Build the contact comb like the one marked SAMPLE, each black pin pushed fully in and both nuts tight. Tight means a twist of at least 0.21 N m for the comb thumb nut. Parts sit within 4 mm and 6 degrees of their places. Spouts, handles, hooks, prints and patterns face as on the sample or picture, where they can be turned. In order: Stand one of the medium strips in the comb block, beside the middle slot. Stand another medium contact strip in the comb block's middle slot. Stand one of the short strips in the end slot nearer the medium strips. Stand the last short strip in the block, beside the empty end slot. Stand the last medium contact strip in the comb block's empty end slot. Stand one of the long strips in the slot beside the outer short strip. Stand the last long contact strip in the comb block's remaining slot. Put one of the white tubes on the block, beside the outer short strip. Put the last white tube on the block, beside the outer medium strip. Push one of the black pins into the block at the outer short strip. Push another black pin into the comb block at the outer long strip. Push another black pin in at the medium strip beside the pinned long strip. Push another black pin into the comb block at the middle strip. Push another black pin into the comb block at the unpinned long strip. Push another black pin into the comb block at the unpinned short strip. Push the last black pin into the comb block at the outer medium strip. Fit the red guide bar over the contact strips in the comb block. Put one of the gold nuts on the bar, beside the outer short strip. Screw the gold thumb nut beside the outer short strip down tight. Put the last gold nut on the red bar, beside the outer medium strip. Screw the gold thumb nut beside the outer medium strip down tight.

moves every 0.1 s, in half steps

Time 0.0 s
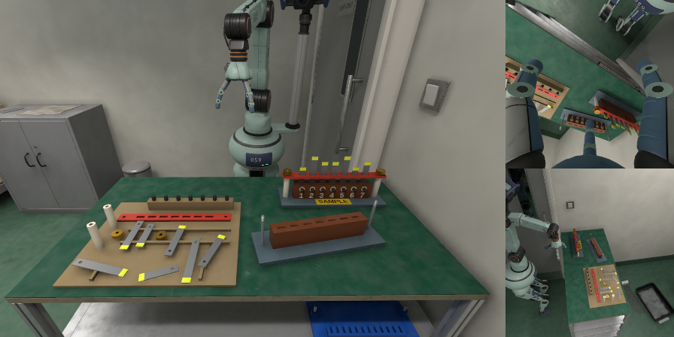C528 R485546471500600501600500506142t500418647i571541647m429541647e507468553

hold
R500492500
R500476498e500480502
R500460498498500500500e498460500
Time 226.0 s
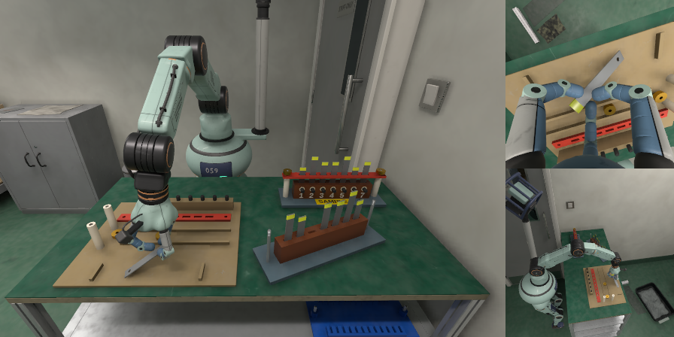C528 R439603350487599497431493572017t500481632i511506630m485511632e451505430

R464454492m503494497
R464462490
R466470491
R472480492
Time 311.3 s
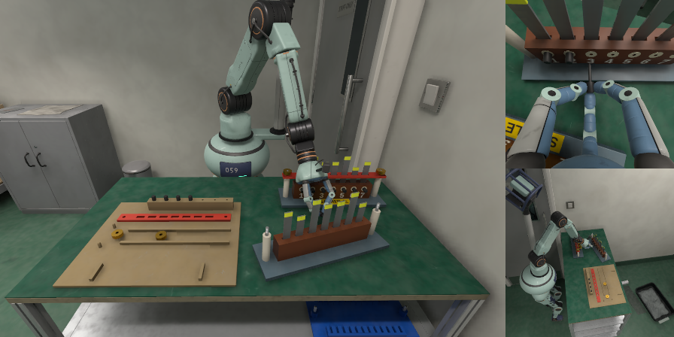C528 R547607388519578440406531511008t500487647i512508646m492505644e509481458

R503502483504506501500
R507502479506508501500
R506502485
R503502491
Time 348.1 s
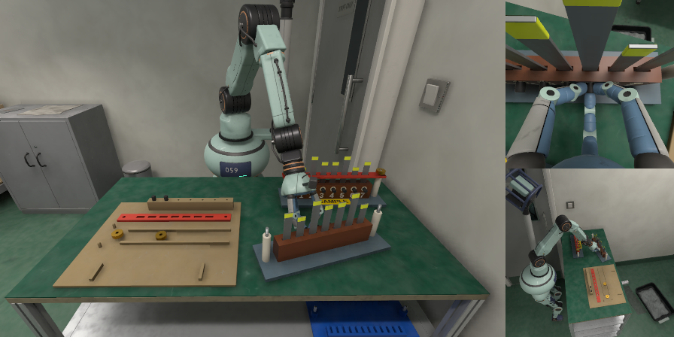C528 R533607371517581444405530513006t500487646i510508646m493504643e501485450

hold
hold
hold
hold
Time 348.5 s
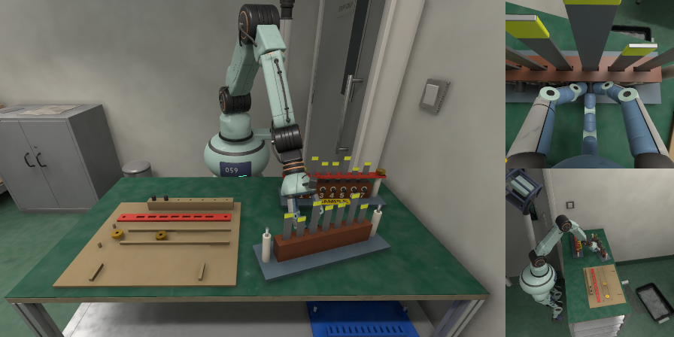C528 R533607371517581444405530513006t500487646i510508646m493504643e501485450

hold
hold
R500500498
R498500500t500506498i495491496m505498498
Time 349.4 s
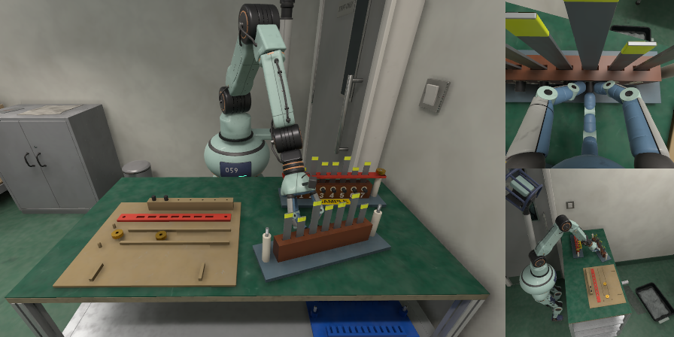C528 R533607371517581443405530513012t500484645i512509645m491505643e501485450

hold
Rt500498501
R500498500
R499492504
R496484511
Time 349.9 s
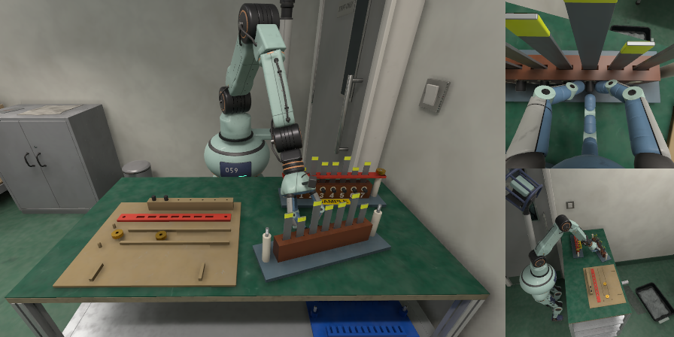C528 R532606371517581443405530513016t500482646i515510645m489507643e501484451

R486474514506500497500i500500501m497501501
R476472514512500496500i501500501m495502502
R466480514516500497500i502500501m495503502
R456492515518500499500t500499501m496502502
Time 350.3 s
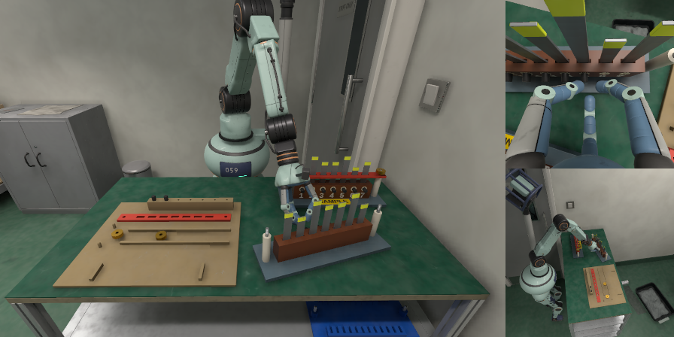C528 R528601375519584449406531515020t500481646i516510646m486508645e496479455

R456498513518500497500
R446498515522502498500m498501501
R427494522531502501500
R413494527535504504500
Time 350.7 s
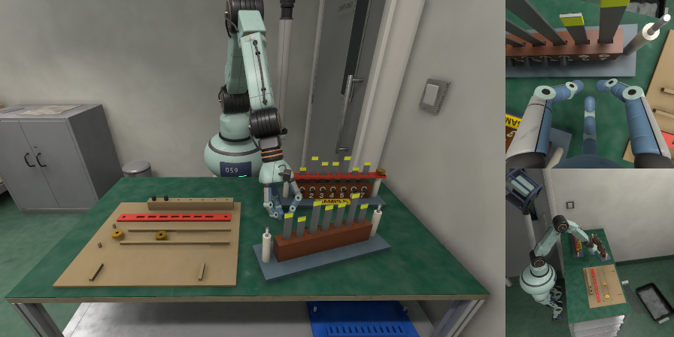C528 R515600379519591465406528521023t500480647i517510646m483510646e489477456

R409494525536506508500
R411492523536506510500
R413492523536506510500
R413494523536504508500
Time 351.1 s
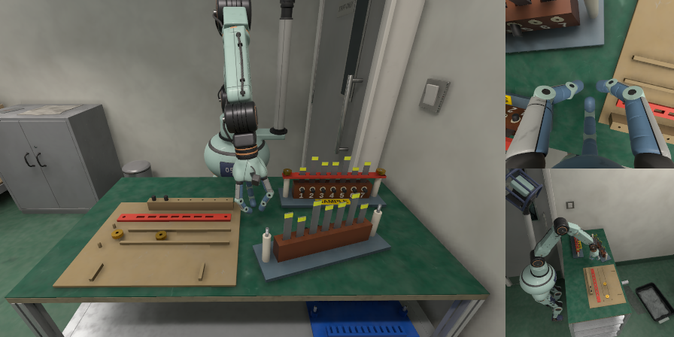C528 R496598385512599489406515531023t500480647i517510646m483510646e482477455

R413496523536504508500
R413494523536504508500
R416494522536504506500
R416494522536504506500
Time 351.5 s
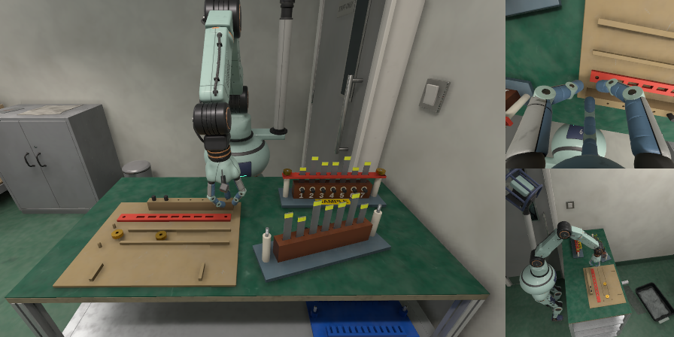C528 R479597390508599512407503536023t500480647i517510646m483510646e475481449

R416494522536504508500
R415494522536504508500
R413496525534504509500
R413496525534504509500
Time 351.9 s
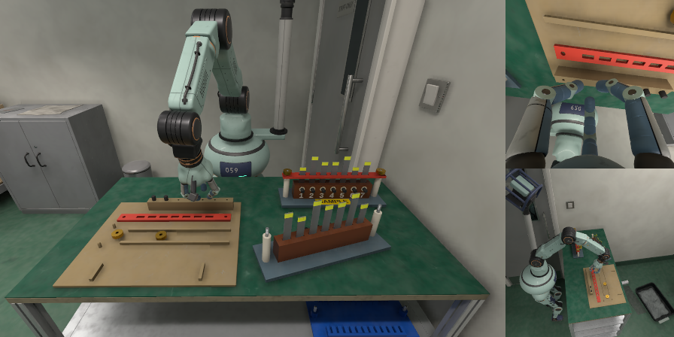C528 R457595397504591540408487538023t500480647i517510646m483510646e467489442

R415496524536504508500
R415498524536504508500
R415500524536504508500
R419500524536504506500
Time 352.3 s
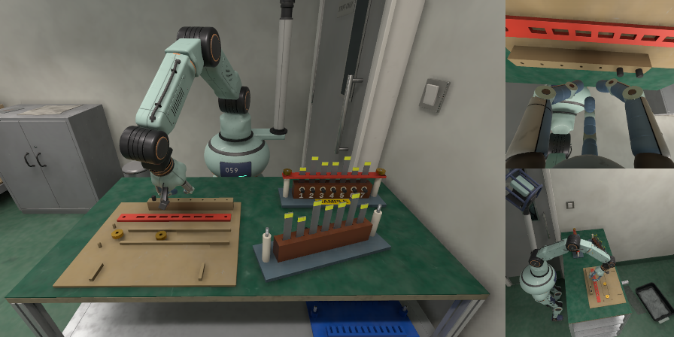C528 R441594402501580560411474536023t500480647i517510646m483510646e458501435

R427502522534502507500
R442512520528502508500
R462526512519502505500
R479526508511500504500
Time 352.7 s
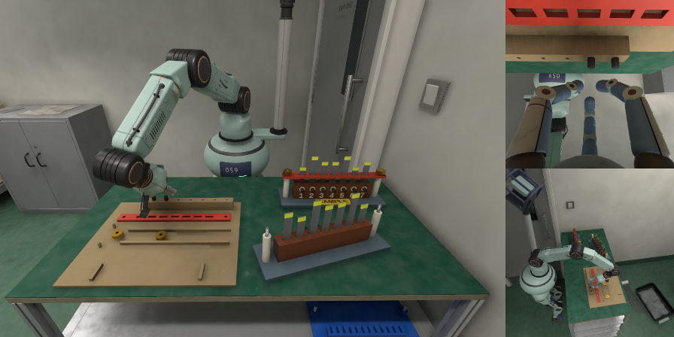C528 R425596407500563577413462531023t500480647i517510646m483510646e451514430

R490514504
R500502500500500500500
hold
hold
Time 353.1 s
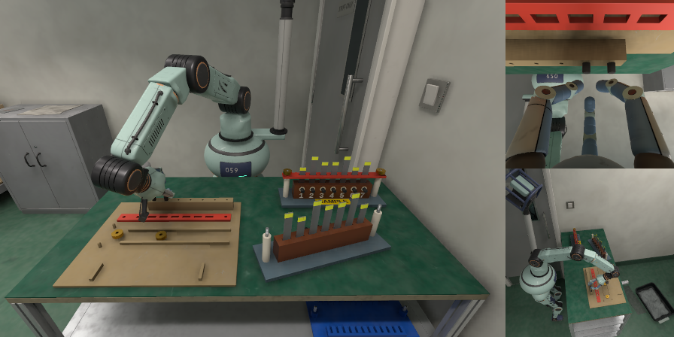C528 R424597408499562578413461530023t500480647i517510646m483510646e450516430

R506510501502500500500
R512518500
R508524501
R502526500
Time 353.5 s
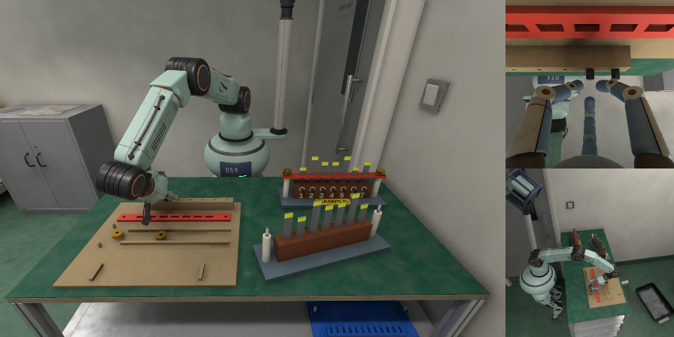C528 R426601408499561579413460530023t500480647i517510646m483510646e451518429

R500522500
R500514500
R500508500
hold
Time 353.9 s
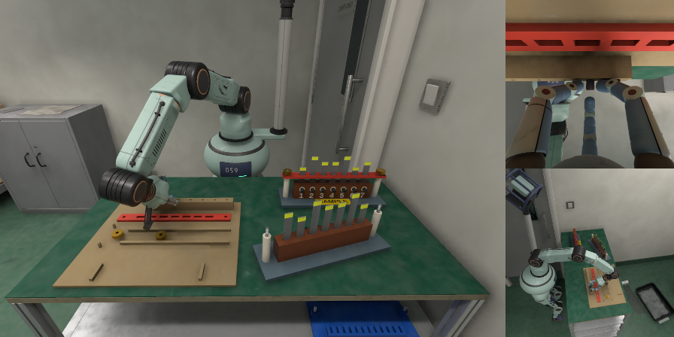C528 R426604408499561579413460530023t500480647i517510646m483510646e450521428

hold
Rt500505500i496498500m504498500
hold
Rt500505500i496498500m504498500
Rt500501500i500499500m501500500
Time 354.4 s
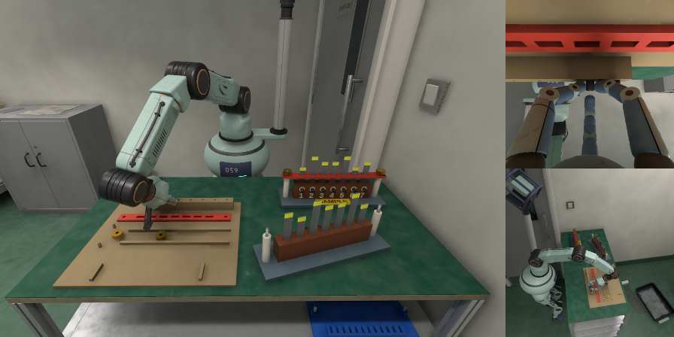C528 R426604408499561579413460530015t500485647i514509647m486508646e450521428

Rt500504498i496497498m504497498
Rt500506497i493496496m506496497
hold
R500494500i494495497m504498498
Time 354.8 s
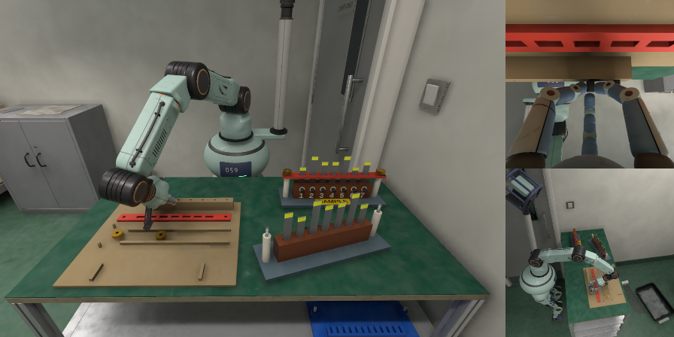C528 R426604408499561579413460530010t500487646i512509646m490505645e450521428

R500484500
R500476500
R500470500
R500462500
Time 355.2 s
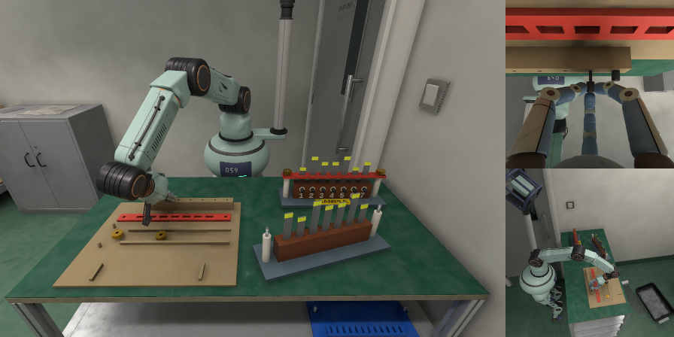C528 R426600408499561579413460530008t500487646i512509646m492504643e451518429

R500460500
R500474500
hold
Ri496494497
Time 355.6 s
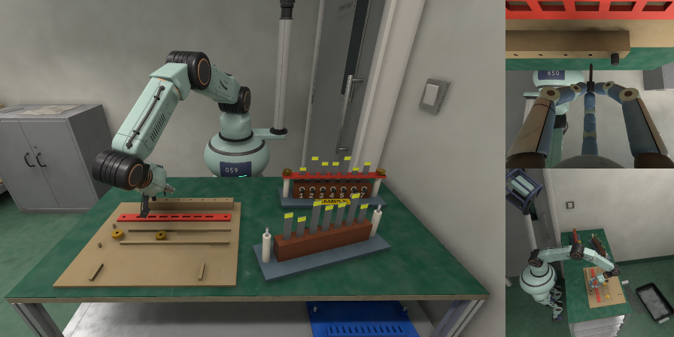C528 R426594408499561579413460530008t500487646i512509646m492504643e451514430

hold
R502498500
R512492496494500499500
R525486492486498498500
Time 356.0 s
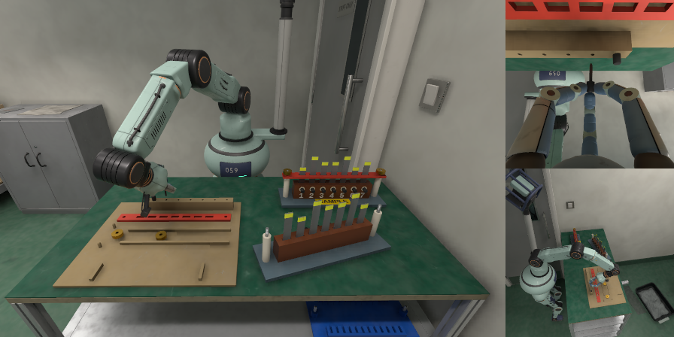C528 R427593407500564577413462531008t500487646i512509646m493504643e452513431

R542490487477498498500
R556500483471496497500
R564504481467496495500
R574506480464496494500i496493497
